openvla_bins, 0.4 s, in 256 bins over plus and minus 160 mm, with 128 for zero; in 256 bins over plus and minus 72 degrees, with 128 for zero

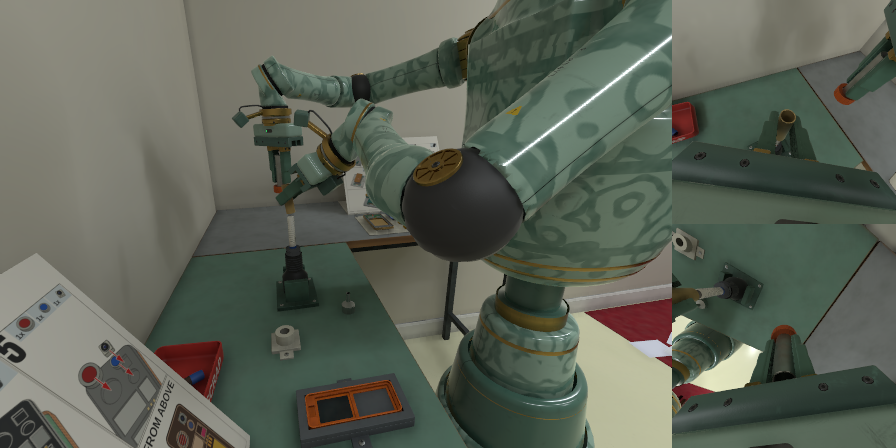R -127 -108 745, 3 94 33, -80 -18 57, 22. L -96 -54 624, -70 48 53, 43 -31 85, 17. Base. Camera 374, -2 -94 -33

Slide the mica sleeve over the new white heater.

128 128 128 128 128 128 36 129 130 129 128 128 128 30 128 128 128
